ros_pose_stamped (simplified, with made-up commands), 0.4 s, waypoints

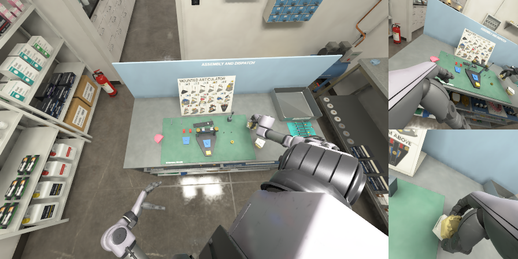R 167 -680 57, -3 9 -100, 41 -91 -10, 52, tips 15 13 124, 23 78 125, 5 82 126, -12 43 56, -28 40 51. L 298 94 244, -50 -67 -55, -86 47 21, 96, tips 15 12 123, 26 -105 124, 5 -106 125, -16 -106 122, -40 -102 103. Base. Head -48 66. Camera 200 -44 962, 27 -30 -91, -74 -67 0
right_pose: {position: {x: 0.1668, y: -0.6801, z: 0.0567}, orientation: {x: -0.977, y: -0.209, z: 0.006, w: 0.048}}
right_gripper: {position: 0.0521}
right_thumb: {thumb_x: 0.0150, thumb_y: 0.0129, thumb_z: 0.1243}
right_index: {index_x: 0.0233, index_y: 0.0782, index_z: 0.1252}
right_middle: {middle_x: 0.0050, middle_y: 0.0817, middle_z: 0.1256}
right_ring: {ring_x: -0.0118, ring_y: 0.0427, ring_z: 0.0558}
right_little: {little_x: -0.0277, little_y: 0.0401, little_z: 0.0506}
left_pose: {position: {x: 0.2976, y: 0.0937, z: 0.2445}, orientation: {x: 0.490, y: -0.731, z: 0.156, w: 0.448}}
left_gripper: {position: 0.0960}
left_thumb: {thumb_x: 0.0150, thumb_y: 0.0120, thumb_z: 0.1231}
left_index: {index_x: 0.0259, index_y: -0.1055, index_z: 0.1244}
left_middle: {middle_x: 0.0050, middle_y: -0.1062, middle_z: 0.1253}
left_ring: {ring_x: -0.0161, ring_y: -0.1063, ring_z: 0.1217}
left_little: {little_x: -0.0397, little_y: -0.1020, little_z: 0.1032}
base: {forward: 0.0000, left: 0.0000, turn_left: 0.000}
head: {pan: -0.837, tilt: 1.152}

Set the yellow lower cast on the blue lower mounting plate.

right_pose: {position: {x: 0.1823, y: -0.5854, z: 0.0708}, orientation: {x: -0.869, y: -0.460, z: 0.098, w: 0.155}}
right_gripper: {position: 0.0371}
right_thumb: {thumb_x: 0.0170, thumb_y: 0.0370, thumb_z: 0.1203}
right_index: {index_x: 0.0224, index_y: 0.0682, index_z: 0.1242}
right_middle: {middle_x: 0.0050, middle_y: 0.0665, middle_z: 0.1225}
right_ring: {ring_x: -0.0116, ring_y: 0.0427, ring_z: 0.0557}
right_little: {little_x: -0.0273, little_y: 0.0394, little_z: 0.0512}
left_pose: {position: {x: 0.2979, y: 0.0932, z: 0.2442}, orientation: {x: 0.490, y: -0.731, z: 0.156, w: 0.448}}
left_index: {index_x: 0.0259, index_y: -0.1054, index_z: 0.1244}
